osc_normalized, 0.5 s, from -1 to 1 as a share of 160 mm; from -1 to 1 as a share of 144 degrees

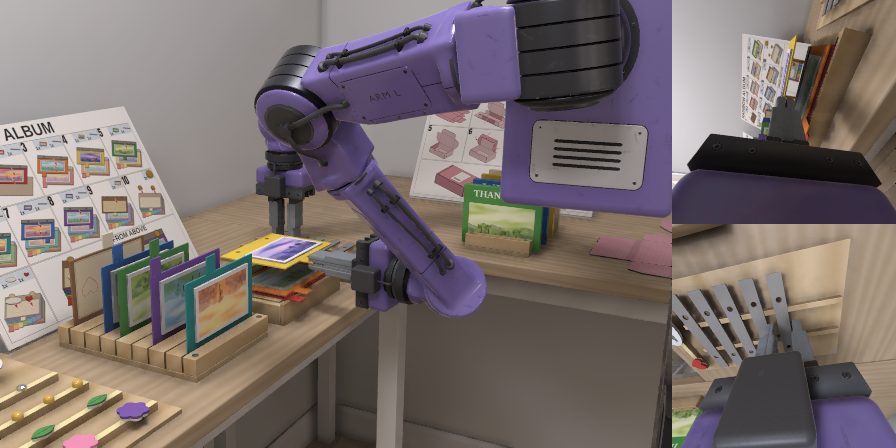R 578 -266 8, -1 0 -100, 99 -10 -1, 24. L 413 -30 49, 98 -18 0, 0 0 -100, 1. Base. Camera -8 974 400, 35 -90 -26, -93 -37 1

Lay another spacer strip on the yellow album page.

[0.002, -0.001, -0.041, 0.000, 0.000, 0.000, 1.00, 0.001, 0.001, -0.178, 0.000, 0.000, 0.000, 1.00, 0.000, 0.000, 0.000]
